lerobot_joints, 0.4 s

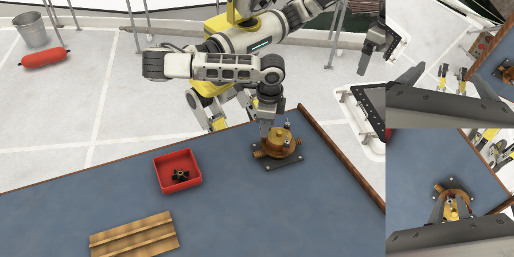R joints 141 48 -125 107 -57 88 8, 396 -228 943, 0 0 -100, -65 76 0, 28. L joints 138 22 -117 74 -47 98 -136, 459 132 1041, 0 0 -100, 0 -100 0, 110. Torso joints 238. Base. Camera 857 -721 1642, -61 34 -72, 55 83 -8
{"right_j1.pos": 141.5, "right_j2.pos": 47.7, "right_j3.pos": -124.5, "right_j4.pos": 106.8, "right_j5.pos": -57.3, "right_j6.pos": 88.0, "right_j7.pos": 7.8, "right_grip.pos": 25, "left_j1.pos": 138.2, "left_j2.pos": 22.1, "left_j3.pos": -117.1, "left_j4.pos": 73.9, "left_j5.pos": -46.8, "left_j6.pos": 98.1, "left_j7.pos": -136.0, "left_grip.pos": 100, "t1.pos": 237.6, "forward.pos": 0.0, "left.pos": 0.0, "turn_left.pos": 0.0}

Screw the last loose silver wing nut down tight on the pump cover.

{"right_j1.pos": 142.9, "right_j2.pos": 46.9, "right_j3.pos": -122.8, "right_j4.pos": 103.9, "right_j5.pos": -55.4, "right_j6.pos": 91.5, "right_j7.pos": 6.6, "right_grip.pos": 25, "left_j1.pos": 138.2, "left_j2.pos": 22.1, "left_j3.pos": -117.1, "left_j4.pos": 73.9, "left_j5.pos": -46.8, "left_j6.pos": 98.1, "left_j7.pos": -136.0, "left_grip.pos": 100, "t1.pos": 237.7, "forward.pos": -0.1, "left.pos": 0.0, "turn_left.pos": 0.0}
